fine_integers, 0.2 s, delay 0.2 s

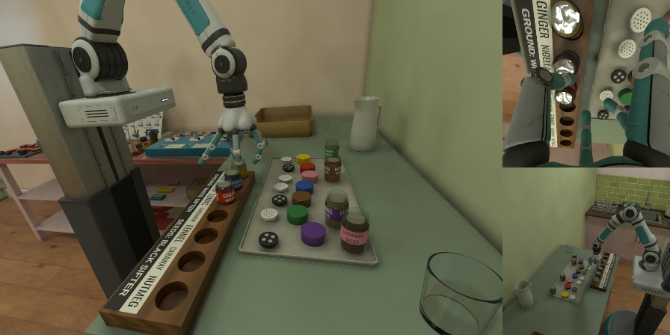R 492 -87 152, 2 1 -100, 66 -75 1, 64, tips 0 -40 146, 109 -36 133, 23 32 147, -24 32 147, -110 -36 132. Base. Camera 646 -690 390, -19 90 -40, 98 17 -9
49234,-8707,15161,29406,11052,264,6398,0,-4020,14602,10915,-3555,13264,2314,3224,14669,-2372,3231,14657,-10999,-3584,13187,0,0,0

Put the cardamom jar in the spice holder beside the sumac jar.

56298,-1300,14801,27582,14977,408,6415,0,-4016,14702,11315,-3655,12864,2317,3248,14681,-2390,3238,14652,-11299,-3684,12887,3,-1,0
